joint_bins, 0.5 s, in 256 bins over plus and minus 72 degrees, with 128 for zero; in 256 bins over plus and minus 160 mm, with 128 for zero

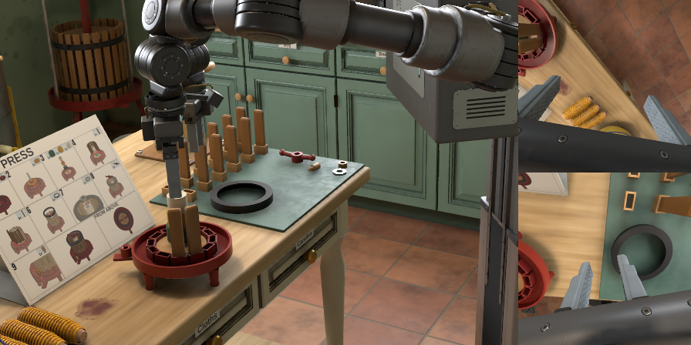R joints 100 43 -122 92 -64 7 -21, 540 -377 190, 0 0 -100, -34 -94 0, 34. L joints 110 14 -113 80 -75 23 155, 594 151 331, 0 0 -100, 0 100 0, 110. Torso joints 849. Base. Camera 573 1552 916, -8 -92 -39, -99 12 -6

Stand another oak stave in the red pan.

125 143 123 110 131 133 123 79 128 128 128 128 128 128 128 255 129 128 128 128
